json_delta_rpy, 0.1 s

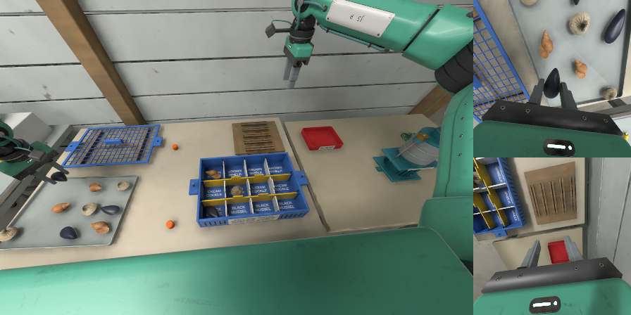R 677 -245 303, 1 0 -100, 100 1 1, 50. L 470 591 105, 1 0 -100, -88 48 0, 33. Base. Camera 127 -6 581, 61 -6 -79, -9 -100 0

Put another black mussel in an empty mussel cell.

{"left": {"position": {"x": -6.5, "y": -26.7, "z": 1.0}, "rotation": {"roll": 0.2, "pitch": 0.4, "yaw": -0.8}, "grip": 0.25}}
